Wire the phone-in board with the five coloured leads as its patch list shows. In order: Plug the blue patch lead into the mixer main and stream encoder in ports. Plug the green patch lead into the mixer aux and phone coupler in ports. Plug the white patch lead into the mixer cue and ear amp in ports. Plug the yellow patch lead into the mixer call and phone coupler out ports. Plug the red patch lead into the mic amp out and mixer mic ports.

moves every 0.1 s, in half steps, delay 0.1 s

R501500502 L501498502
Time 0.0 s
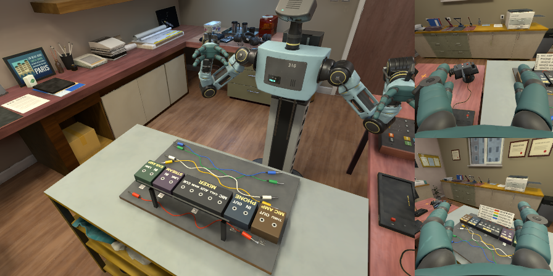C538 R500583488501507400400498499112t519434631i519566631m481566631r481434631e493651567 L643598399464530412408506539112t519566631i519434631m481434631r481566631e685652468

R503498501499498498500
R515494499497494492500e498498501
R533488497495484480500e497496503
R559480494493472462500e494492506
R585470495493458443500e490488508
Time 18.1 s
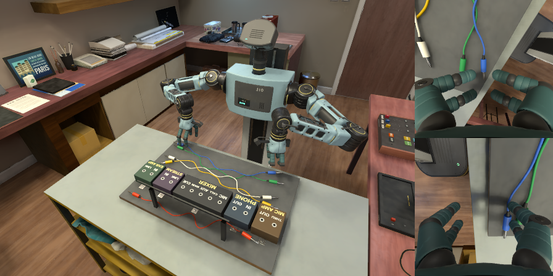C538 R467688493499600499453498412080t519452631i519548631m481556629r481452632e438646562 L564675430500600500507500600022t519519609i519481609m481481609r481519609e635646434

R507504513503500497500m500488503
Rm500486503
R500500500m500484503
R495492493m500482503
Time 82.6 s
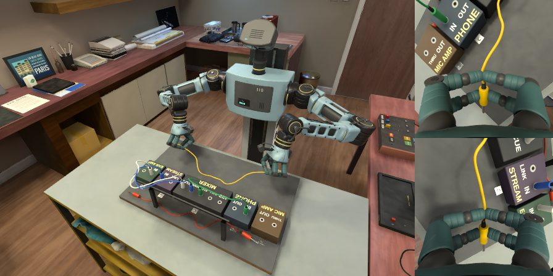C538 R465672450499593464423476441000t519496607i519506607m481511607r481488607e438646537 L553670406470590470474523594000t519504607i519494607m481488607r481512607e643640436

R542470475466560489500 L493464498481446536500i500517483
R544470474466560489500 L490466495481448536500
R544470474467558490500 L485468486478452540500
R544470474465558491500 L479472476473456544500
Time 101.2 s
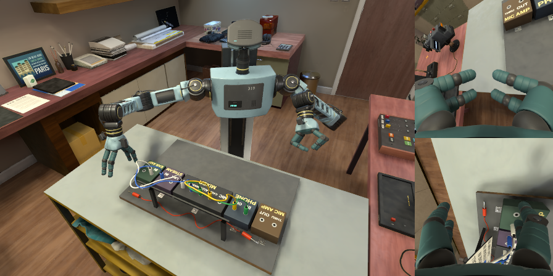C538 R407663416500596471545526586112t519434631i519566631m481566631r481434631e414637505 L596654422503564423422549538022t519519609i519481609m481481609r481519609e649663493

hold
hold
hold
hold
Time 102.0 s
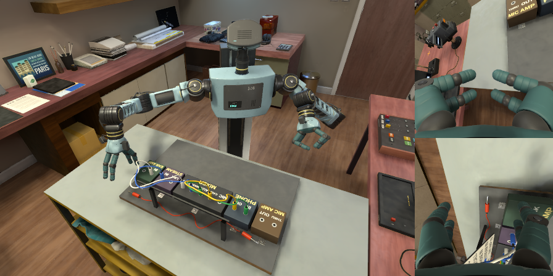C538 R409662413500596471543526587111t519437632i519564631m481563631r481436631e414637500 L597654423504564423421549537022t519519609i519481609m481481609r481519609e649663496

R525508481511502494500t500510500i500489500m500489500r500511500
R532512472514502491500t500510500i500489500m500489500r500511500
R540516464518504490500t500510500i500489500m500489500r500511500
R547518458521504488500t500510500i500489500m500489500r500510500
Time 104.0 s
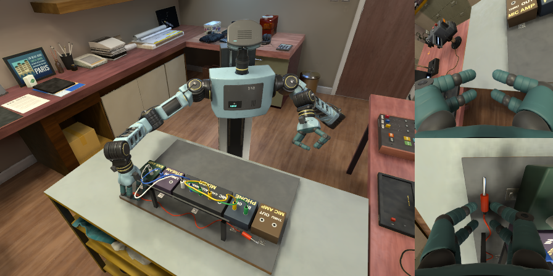C538 R422686400512599493547500588021t519482631i519518631m481519631r481482631e428647478 L597654423504564423421549537022t519519609i519481609m481481609r481519609e649663496

R501512502
hold
hold
hold
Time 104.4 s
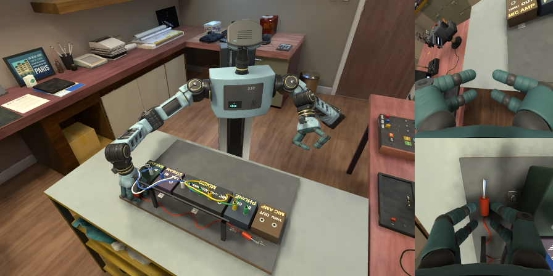C538 R422688400512599493547500588021t519481631i519519631m481519631r481481631e428648478 L597654423504564423421549537022t519519609i519481609m481481609r481519609e649663496

hold
hold
Rt500501500i500499500m500499500r500501500
R503502501t500505500i500495500m500495500r500504500
R503504501
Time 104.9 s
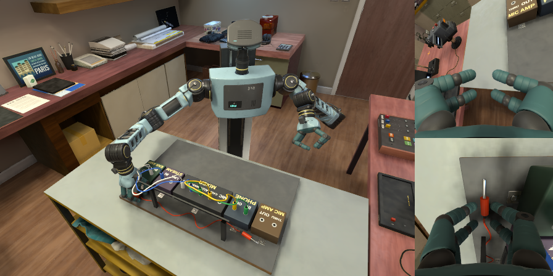C538 R422688400512599493547500588021t519482631i519519631m481519631r481481631e428648478 L597654423504564423421549537022t519519609i519481609m481481609r481519609e649663496

Rt500505500i500495500m500495500r500504500
R501504502t500505500i500495500m500495500r500504500
Rt500505500i500495500m500495500r500504500
Rt500499500i500499500m500495500r500504500
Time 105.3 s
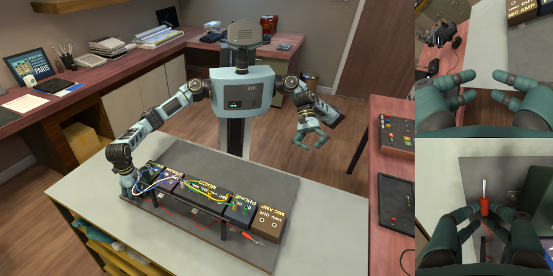C538 R422688400512599493547500588012t519488631i519515631m481513631r481486631e428649478 L598654423504564423421549536022t519519609i519481609m481481609r481519609e649663496

Rm500495500r500504500
R501504502m500495500r500504500
Rm500495500r500504500
R500502500499500498500r500504500
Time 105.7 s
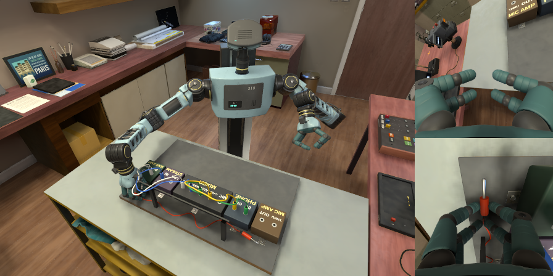C538 R422688401512599494547500588013t519486631i519515631m481507631r481491631e428649478 L598654423504564423421549537022t519519609i519481609m481481609r481519609e649663496

Rr500504500
Rt500505498i500491497m500492496r500508497
Rt500511495i500482492m500483490r500516491
Rt500515493i500475488m500476485r500522486
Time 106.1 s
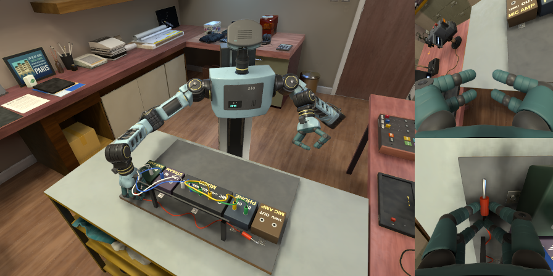C538 R422688400512599494547500588012t519487631i519515631m481506631r481493631e428648478 L598654423504564423421549537022t519519609i519481609m481481609r481519609e649663496

Rm500478486
R501500502
hold
hold
Rr500521488
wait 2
R497494503
R491490505
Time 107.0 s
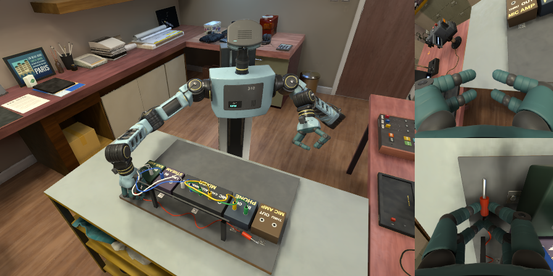C538 R422688400513599494547500588008t519489630i519514630m481504630r481494630e428649478 L597654423504564423421549537022t519519609i519481609m481481609r481519609e649663496

R482478510
R472466518498500501500
R458450530496504506500
R441438542491508510500
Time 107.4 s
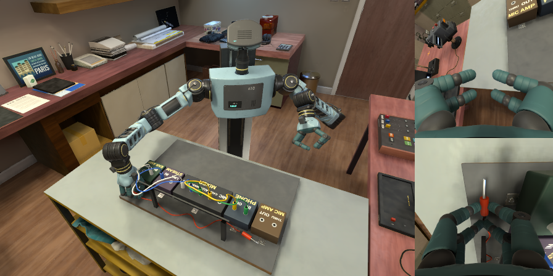C538 R420686401513599493547500588008t519489630i519513630m481504630r481494630e427648479 L597654423504564423421549537022t519519609i519481609m481481609r481519609e649663496

R426428556483514517500
R415422566478518523500
R409416572473520526500
R407412573471522527500
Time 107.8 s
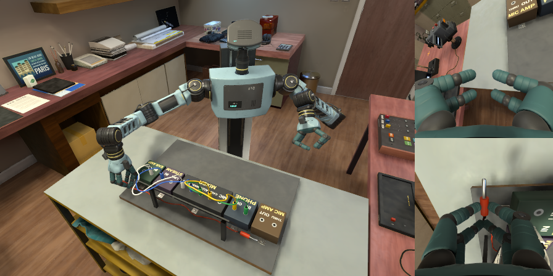C538 R409676408504599485552510585008t519489630i519513630m481504630r481494630e419644489 L597654423504564423421549537022t519519609i519481609m481481609r481519609e649663496

R409408572471520525500
R410406570469520521500e473382626
R414402569468518518500
R416400568467516514500
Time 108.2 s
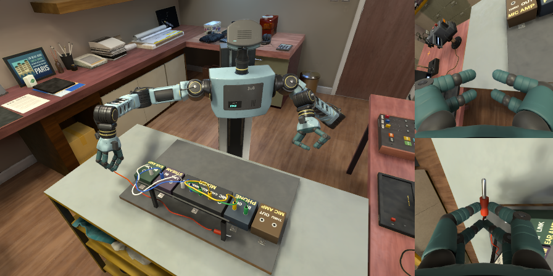C538 R394662419488595470559531575008t518489630i519513630m481504630r481494630e412630509 L597654423504564423421549537022t519519609i519481609m481481609r481519609e649663496

R416398568466516512500
R415398566465514510500
R414396564467514508500
R414396564467514508500
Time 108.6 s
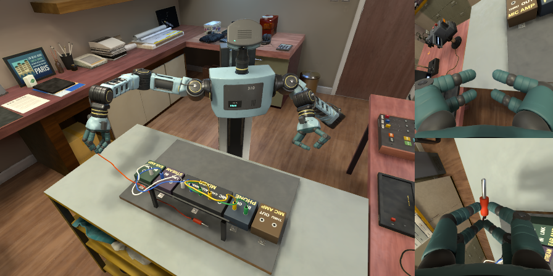C538 R380646429478586455562548562008t518489630i519513630m481504630r481494630e413615526 L597654423504564423421549537022t519519609i519481609m481481609r481519609e649663496

R419392560465514508500
R427386558465514510500
R441378550465514510500
R453368542465514510500
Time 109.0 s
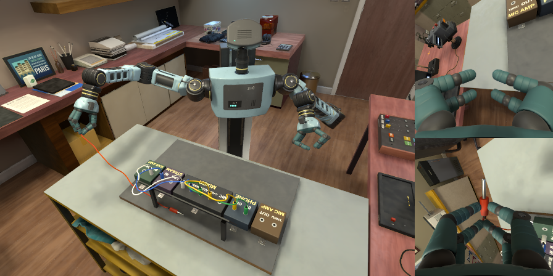C538 R366629438471575441564561547008t518489630i519513630m481504630r481494630e415612535 L597654423504564423421549537022t519519609i519481609m481481609r481519609e649663496

R475362530467514509500
R490358520470512511500
R511356507474512509500e511468494
R525356498476510511500e512458487
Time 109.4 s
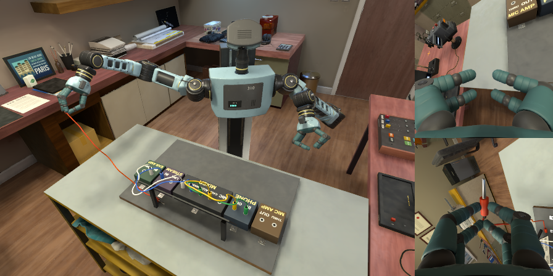C538 R360611443463564432563570532008t518489630i519513630m481504630r481494630e416611538 L597654423504564423421549537022t519520609i519481609m481481609r481519609e649663496

R537358491478510510500e517448483
R544360487478508510500e521444480
R546362486479508507500e526440478
R545366484479506507500e530438477
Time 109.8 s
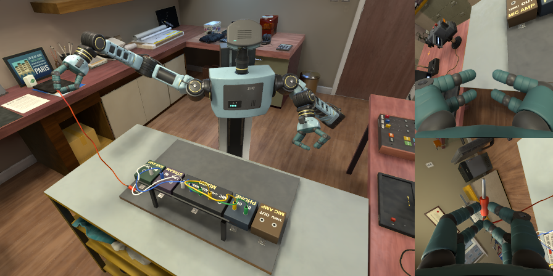C538 R364585442455552427561578518008t518489630i519513630m481504630r481494630e418603536 L597654423505564423421549536022t519519609i519481609m481481609r481519609e649663496

R540380486481506507500e530442477
R534398488484504508500e527450480
R527424493
R520448495491502503500
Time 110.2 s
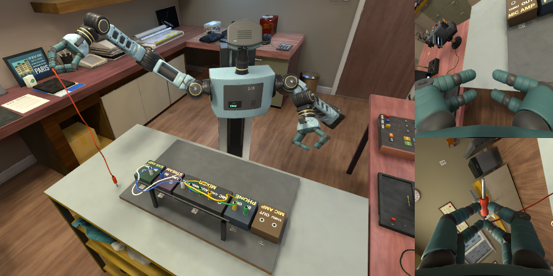C538 R370568440451544424559580509008t518489630i519513630m481504630r481494630e423593532 L597654423505564423421549536022t519519609i519481609m481481609r481519609e649663496

hold
R504486501
hold
hold
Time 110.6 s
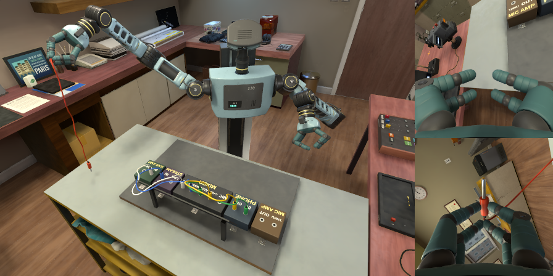C538 R372559439450539423557582504008t518489630i519513630m481504630r481494630e425590531 L597654423504564423421549537022t519519609i519481609m481481609r481519609e649663496

hold
R503498503
hold
hold
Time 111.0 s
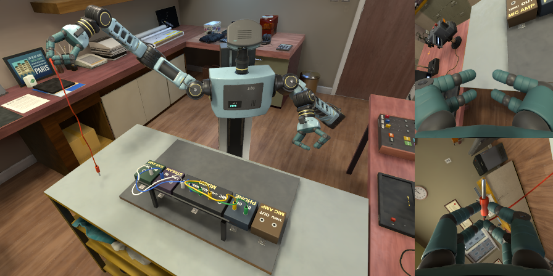C538 R372559439450539423557582504008t518489630i519513630m481504630r481494630e425590530 L597654423504564423421549537022t519519609i519481609m481481609r481519609e649663496

hold
hold
hold
hold
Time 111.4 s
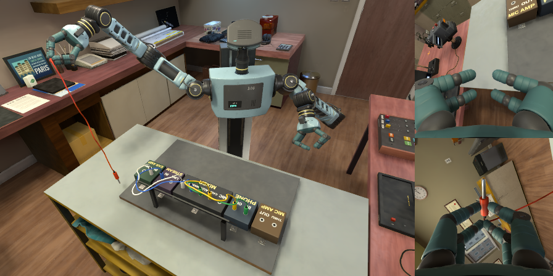C538 R372559439450539423557582504008t518489630i519513630m481504630r481494630e425590531 L597654423504564423421549537022t519519609i519481609m481481609r481519609e649663496

hold
hold
hold
hold
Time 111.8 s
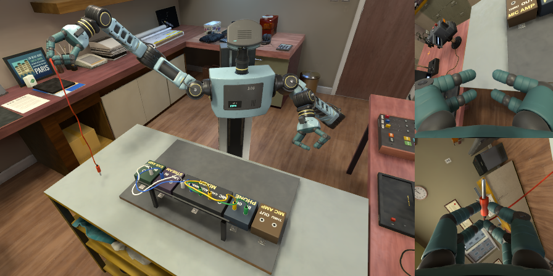C538 R372559439450539423557582504008t518489630i519513630m481504630r481494630e425590531 L597654423504564423421549537022t519519609i519481609m481481609r481519609e649663496

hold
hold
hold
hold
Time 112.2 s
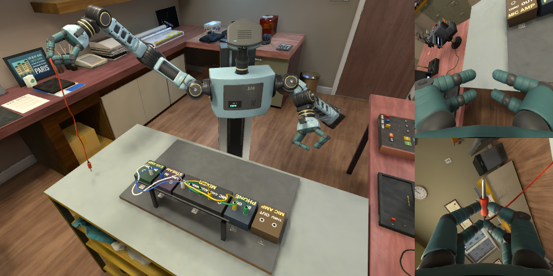C538 R372559439450539423557582504008t518489630i519513630m481504630r481494630e425590531 L597654423504564423421549537022t519519609i519481609m481481609r481519609e649663496

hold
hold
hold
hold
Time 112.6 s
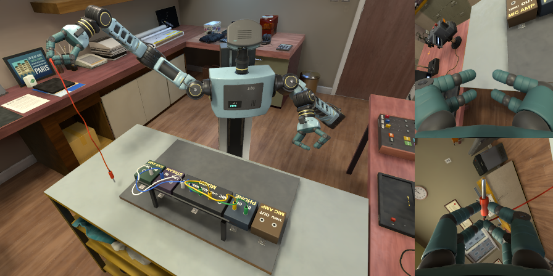C538 R372559439450539423557582504008t518489630i519513630m481504630r481494630e425590531 L597654423504564423421549537022t519519609i519481609m481481609r481519609e649663496

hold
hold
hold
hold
